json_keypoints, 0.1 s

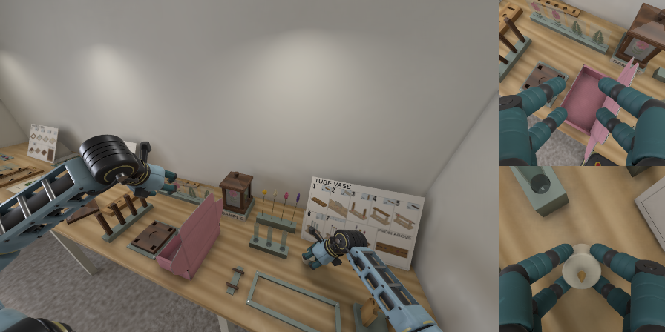R 591 -57 871, 21 37 -91, 87 -50 0, 15, tips 19 -16 129, 19 16 130, -19 16 130, -19 -16 130. L 421 425 1214, 57 31 -76, 47 -88 0, 32, tips 19 24 131, 19 -24 131, -19 -24 131, -19 24 131. Base. Head 21 30. Camera 138 34 1523, 81 30 -51, 35 -94 0
{"right": {"points": [565.4, -100.9, 979.8, 575.2, -47.8, 871.2, 606.0, -65.4, 871.1], "thumb": [18.8, -15.9, 129.2], "index": [18.6, 15.7, 129.6], "middle": [-18.6, 16.3, 129.9], "ring": [-18.6, -16.5, 130.1]}, "left": {"points": [352.8, 388.3, 1305.4, 433.4, 402.3, 1213.8, 409.1, 447.9, 1214.0], "thumb": [18.6, 24.0, 131.0], "index": [18.6, -23.9, 130.7], "middle": [-18.6, -23.9, 130.7], "ring": [-18.6, 23.9, 130.7]}, "base": [0.0, 0.0, 0.000], "head": [0.362, 0.528]}

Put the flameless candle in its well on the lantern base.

{"right": {"points": [566.0, -101.3, 1026.1, 582.2, -51.9, 917.5, 600.0, -62.1, 917.4], "thumb": [18.6, -9.0, 126.8], "index": [18.6, 3.9, 124.8], "middle": [-18.6, 3.4, 124.9], "ring": [-18.6, -3.4, 124.9]}, "left": {"points": [352.6, 388.1, 1305.5, 433.2, 402.2, 1213.9, 408.9, 447.8, 1214.1], "thumb": [18.6, 24.1, 131.5], "index": [18.6, -23.8, 130.6], "middle": [-18.6, -23.8, 130.6], "ring": [-18.6, 23.8, 130.6]}}
